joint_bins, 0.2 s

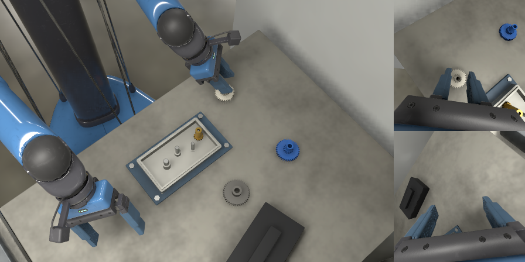R joints -22 5 101 0 -73 -139, 548 -27 124, 50 21 -84, -23 -91 -36, 94. L joints 7 -32 122 -26 -72 -124, 296 333 63, 27 44 -86, 85 -52 0, 34. Torso joints 814. Base. Camera 762 52 981, -37 16 -91, 40 92 0

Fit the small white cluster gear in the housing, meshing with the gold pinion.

128 128 128 128 128 128 255 131 130 117 127 138 130 111 128 128 128 128
